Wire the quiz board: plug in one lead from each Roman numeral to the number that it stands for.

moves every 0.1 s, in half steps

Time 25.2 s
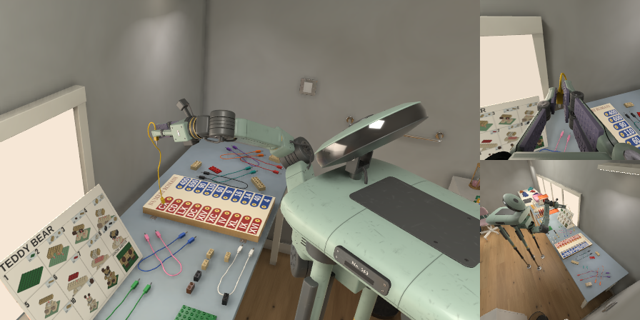C528 R446626522422534552555500583011e558646539

R398514557512512519500e427540508
R399528552507520510500
R404540549504524505500
R418564540501526504500
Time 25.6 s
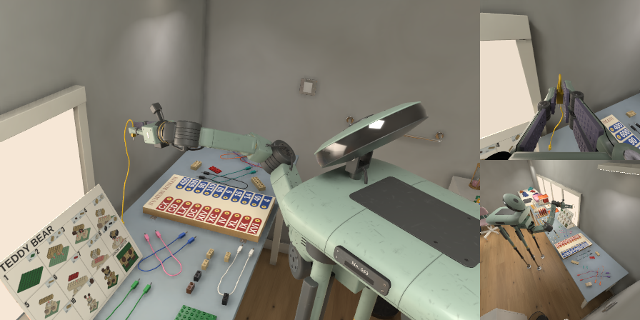C528 R425632534428526565567500574011e542650538

R441586531501528502500
R475602527500528500500
R505608530498528501500
R528602544498528501500e503520510
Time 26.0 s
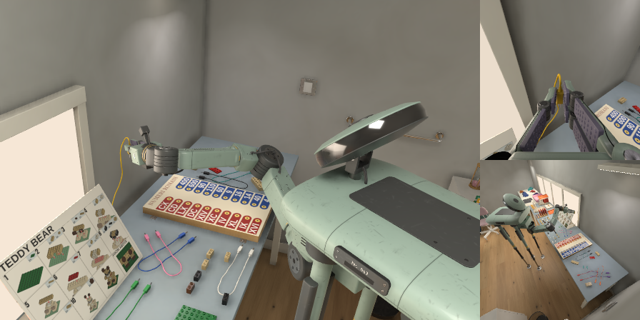C528 R422653540442526578580500559011e533655537

R542590560500530500500e516514512
R552580572499530498500
R555574577497530499500
R557568581497530499500e527510513
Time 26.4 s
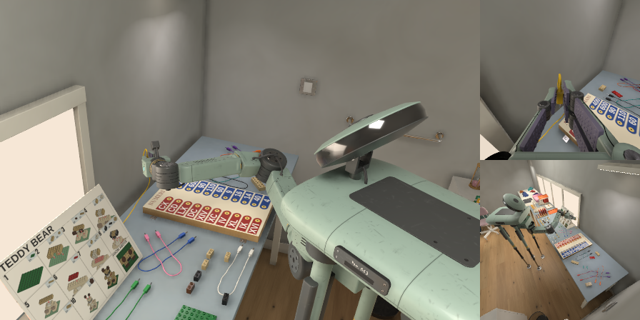C528 R433669556460526588591500541011e538660540

R556562579500530500500e525494507
R559564582500530500500e523502507
R557566583500530500500e519510509
R554572579499530498500e511514507
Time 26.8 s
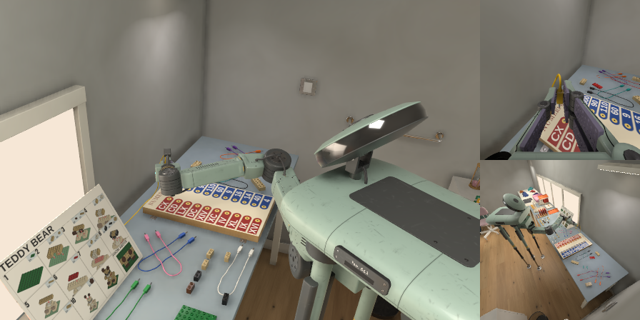C528 R445683573481526595598500520011e543661542

R547574569500528500500e503502501
R539586559500526500500e488496495
R533596551500526500500e478510496
R520596529498520501500e467518496
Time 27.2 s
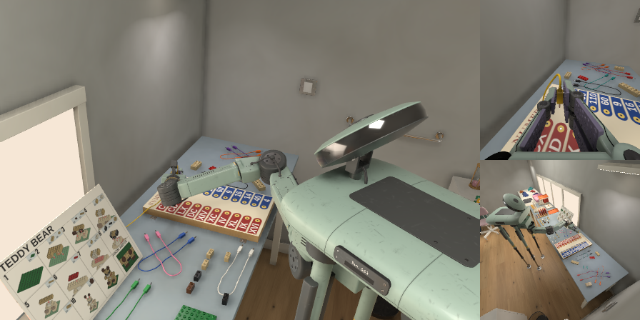C528 R453702585499526597600500501011e540662542

R509594514497514499500e462518493
R503584501499508498500e461508489
R500572500500504500500e468512491
R499552498e482516497
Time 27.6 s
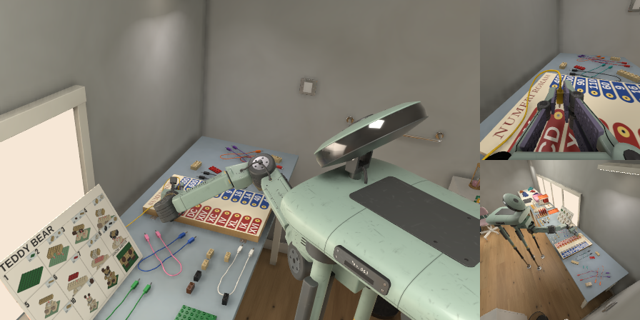C528 R454717586504525597600500496011e533665540

R500534500
R500520500
R500512500
hold
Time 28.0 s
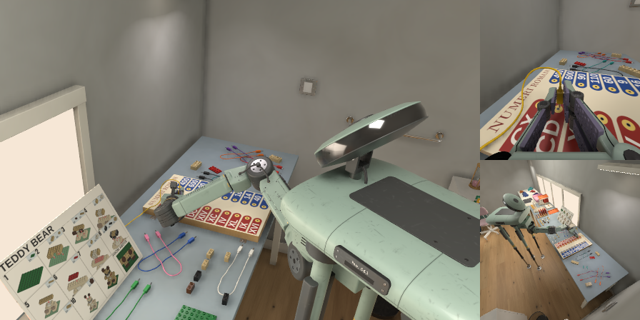C528 R454723586504526597600500496011e532668540

hold
hold
hold
hold
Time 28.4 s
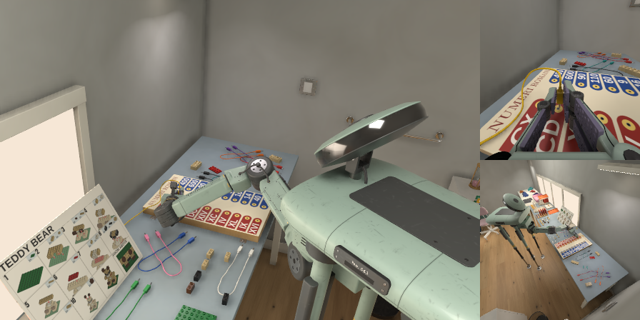C528 R454723586504526597600500496011e532668540

R497500499
R494500500
R493504498
R496508499498500501500
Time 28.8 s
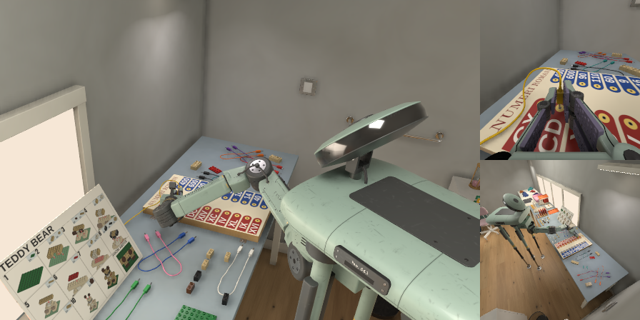C528 R453723586504526596600500496011e531668540

R500510500
R501510502
R500512500
R497516499497500499500
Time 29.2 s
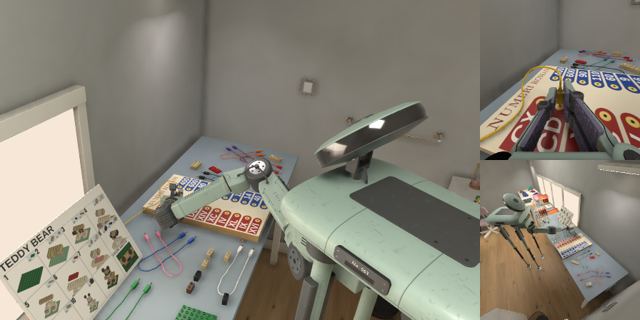C528 R453725586504526596600500495011e531670540

R497516499
R498518501496500499500
R498522501494498502500
R500520500494498502500
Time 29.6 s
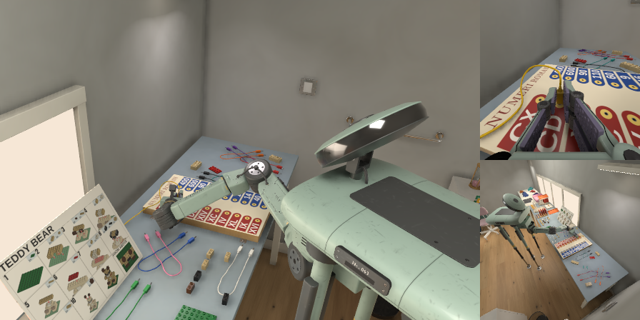C528 R453727586504527596600500495011e530671540

R498524501494498500500
R498528501491500499500
R498532501
R498536501
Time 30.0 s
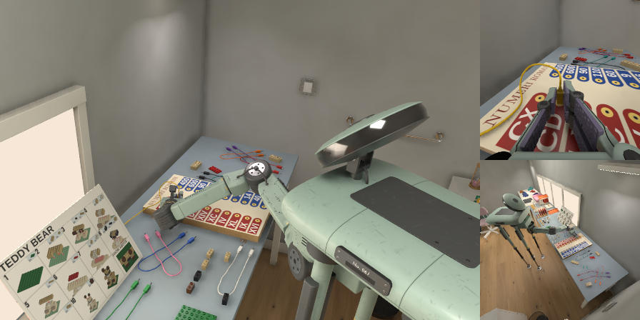C528 R453728586505528596600500495011e530672540

R498534501492498500500
R499538503489498499500
R499542503487500500500
R499546503487500500500
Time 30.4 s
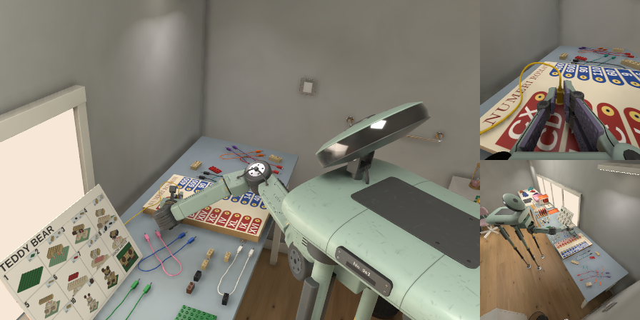C528 R453729586505528596600500495011e530672541

R499548504487498500500
R499506503497500499500
hold
hold
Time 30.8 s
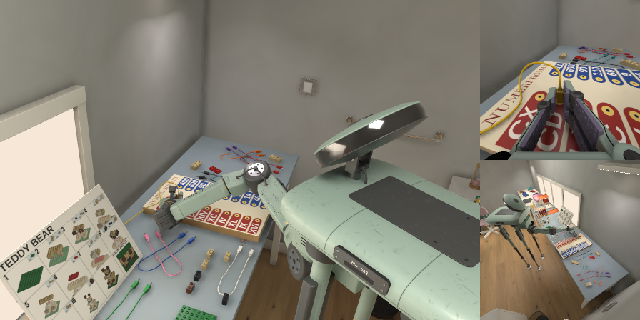C528 R453729586505529596600500494011e530672540

R499506503498498501500
hold
hold
R500506500
hold
hold
R500502500500500500500
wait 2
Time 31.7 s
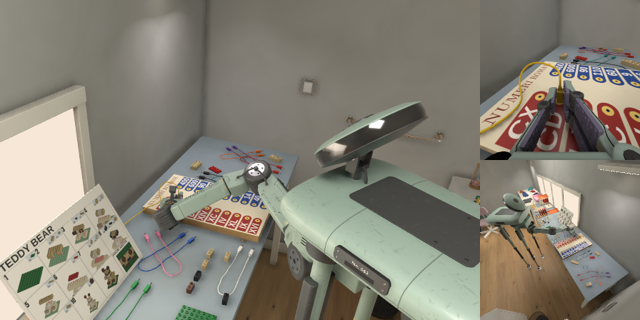C528 R453729586505528596600500495011e530672541

hold
R500500500500500500515
hold
hold
hold
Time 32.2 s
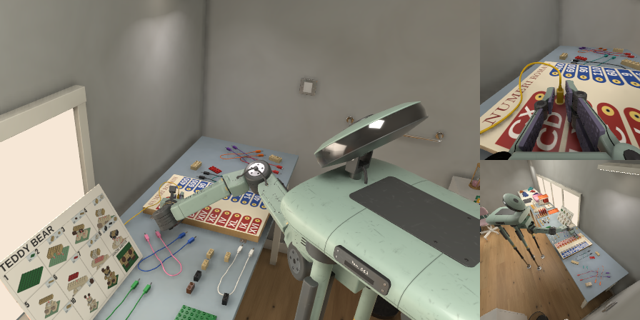C528 R453729586505528596600500495022e530672541

hold
hold
R499496496498500501500
R499482484
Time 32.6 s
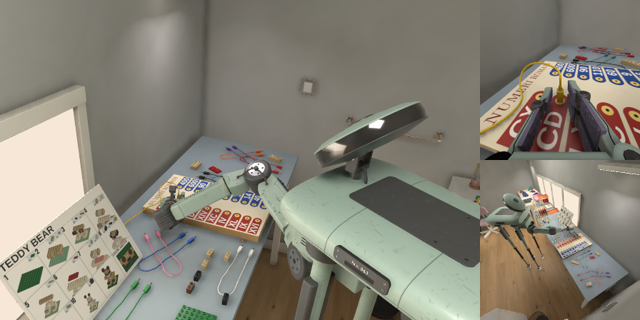C528 R453728586505529596600500495026e530672541

R498462467e494454487
R498434453e492432480
R497414451500500500500e500432481
R500408466e510444486
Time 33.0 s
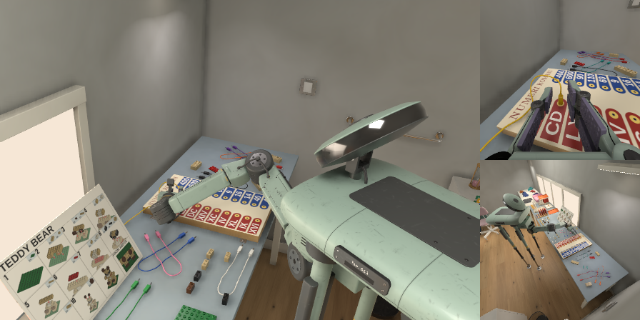C528 R452713576504529596600500496026e530660537

R502418485e517466495
R499436496e516476497
R500460500e508486498
R501480502
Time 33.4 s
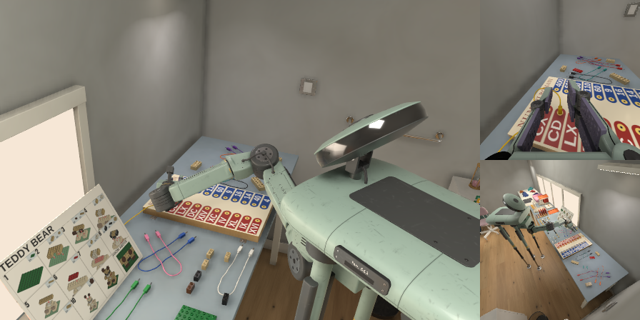C528 R452701575504529595600500495026e533654536

hold
hold
hold
hold
B503501500
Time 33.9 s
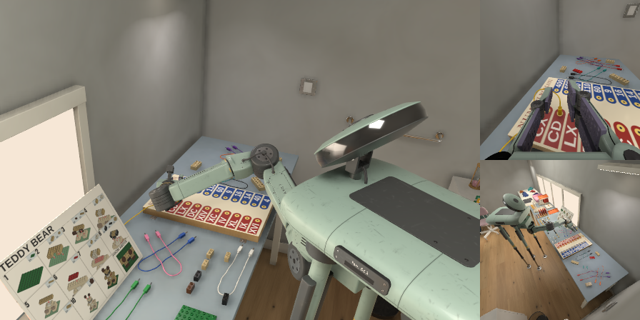C528 R452701575504529596600500495026e533654536

B513503501
B526507501
B534509501
B531508501
